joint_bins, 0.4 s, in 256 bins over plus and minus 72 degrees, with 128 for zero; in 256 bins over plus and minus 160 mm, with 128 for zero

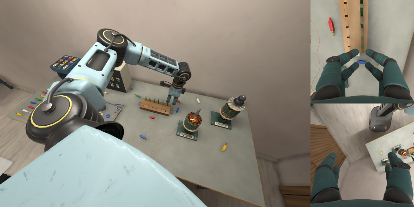R joints 24 143 5 92 -34 115 95, 273 -388 589, 0 0 -100, 0 100 0, 112, tips 19 -66 131, 19 66 131, -19 66 131, -19 -66 131. L joints 93 44 -118 90 -90 71 69, 489 262 94, -5 11 -99, 92 40 -1, 14, tips 19 15 131, 19 -16 131, -19 -15 131, -19 15 131. Torso joints 778. Base. Head 42 54. Camera 107 49 649, 43 39 -81, 67 -74 0

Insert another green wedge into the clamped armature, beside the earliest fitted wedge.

128 128 128 128 128 128 128 255 128 128 128 128 128 128 128 128 128 128 128 128 127 128 128 127 128 128 128 33 128 128 128 128 128 128 128 128 128 128 128 128 128 128 128 128 128 128
